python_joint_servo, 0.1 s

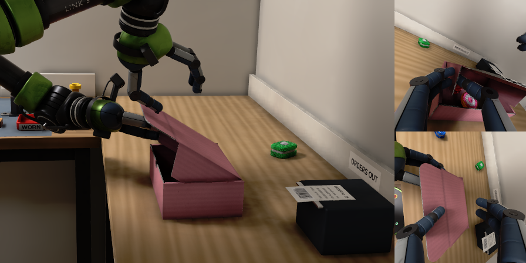R joints -24 -8 117 21 -108 20, 431 -2 189, 51 37 -77, 84 -4 54, 57, tips 0 -38 146, 12 37 147, -12 36 147. L joints -7 -23 77 127 -58 -24, 432 88 99, 96 -23 -18, -14 -91 40, 0, tips 0 -3 142, 12 -18 146, -12 -22 146. Torso joints 808. Base. Camera 275 -1004 410, 19 94 -27, 98 -18 4
right.servo_j([-0.421, -0.132, 2.037, 0.374, -1.891, 0.347])
right.gripper.move(0.057)
right.move_thumb(0.000, -0.038, 0.146)
right.move_index(0.012, 0.037, 0.147)
right.move_middle(-0.012, 0.036, 0.147)
left.servo_j([-0.119, -0.394, 1.352, 2.219, -1.016, -0.419])
left.gripper.move(0.000)
left.move_thumb(0.000, -0.003, 0.142)
left.move_index(0.012, -0.018, 0.146)
left.move_middle(-0.012, -0.022, 0.146)
torso.move(0.808)
base.move(0.000, 0.000, 0.000)

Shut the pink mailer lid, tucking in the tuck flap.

right.servo_j([-0.438, -0.121, 2.030, 0.355, -1.905, 0.339])
right.gripper.move(0.058)
right.move_middle(-0.012, 0.037, 0.147)
left.servo_j([-0.118, -0.393, 1.349, 2.219, -1.021, -0.420])
left.move_thumb(0.000, -0.010, 0.138)
left.move_index(0.012, -0.010, 0.144)
left.move_middle(-0.012, -0.017, 0.145)
